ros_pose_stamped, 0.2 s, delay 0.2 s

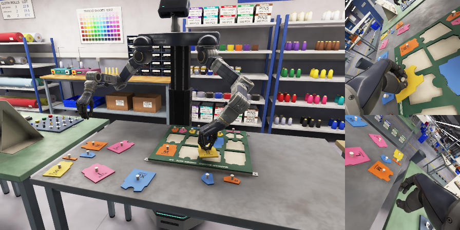R 432 -419 122, 0 -1 -100, 100 0 0, 22, tips 15 28 124, 23 65 125, 6 66 125, -10 40 66, -22 39 60. L 553 275 75, -2 0 -100, -20 98 0, 4, tips 15 -38 124, 23 -58 126, 6 -55 126, -10 -42 59, -22 -41 53. Base. Camera 1390 342 513, -91 -25 -33, -26 97 -1
right_pose: {position: {x: 0.4318, y: -0.4187, z: 0.1217}, orientation: {x: 0.707, y: 0.707, z: 0.000, w: 0.003}}
right_gripper: {position: 0.0223}
right_thumb: {thumb_x: 0.0150, thumb_y: 0.0283, thumb_z: 0.1241}
right_index: {index_x: 0.0234, index_y: 0.0654, index_z: 0.1252}
right_middle: {middle_x: 0.0059, middle_y: 0.0658, middle_z: 0.1249}
right_ring: {ring_x: -0.0097, ring_y: 0.0404, ring_z: 0.0663}
right_little: {little_x: -0.0215, little_y: 0.0389, little_z: 0.0599}
left_pose: {position: {x: 0.5530, y: 0.2748, z: 0.0746}, orientation: {x: 0.099, y: -0.995, z: 0.001, w: 0.008}}
left_gripper: {position: 0.0037}
left_thumb: {thumb_x: 0.0149, thumb_y: -0.0377, thumb_z: 0.1243}
left_index: {index_x: 0.0235, index_y: -0.0578, index_z: 0.1256}
left_middle: {middle_x: 0.0057, middle_y: -0.0551, middle_z: 0.1257}
left_ring: {ring_x: -0.0100, ring_y: -0.0416, ring_z: 0.0587}
left_little: {little_x: -0.0217, little_y: -0.0405, little_z: 0.0534}
base: {forward: 0.0000, left: 0.0000, turn_left: 0.000}

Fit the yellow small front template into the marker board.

right_pose: {position: {x: 0.4318, y: -0.4187, z: 0.1215}, orientation: {x: 0.707, y: 0.707, z: -0.001, w: 0.003}}
right_gripper: {position: 0.0222}
right_thumb: {thumb_x: 0.0150, thumb_y: 0.0290, thumb_z: 0.1242}
right_index: {index_x: 0.0234, index_y: 0.0649, index_z: 0.1247}
right_middle: {middle_x: 0.0059, middle_y: 0.0664, middle_z: 0.1250}
right_ring: {ring_x: -0.0102, ring_y: 0.0404, ring_z: 0.0662}
right_little: {little_x: -0.0213, little_y: 0.0390, little_z: 0.0600}
left_pose: {position: {x: 0.5208, y: 0.2971, z: 0.0643}, orientation: {x: -0.015, y: -1.000, z: -0.002, w: 0.018}}
left_gripper: {position: 0.0000}
left_thumb: {thumb_x: 0.0160, thumb_y: -0.0445, thumb_z: 0.1224}
left_index: {index_x: 0.0228, index_y: -0.0542, index_z: 0.1245}
left_middle: {middle_x: 0.0064, middle_y: -0.0520, middle_z: 0.1242}
left_ring: {ring_x: -0.0104, ring_y: -0.0411, ring_z: 0.0593}
left_little: {little_x: -0.0214, little_y: -0.0405, little_z: 0.0533}
base: {forward: 0.0001, left: 0.0000, turn_left: 0.000}
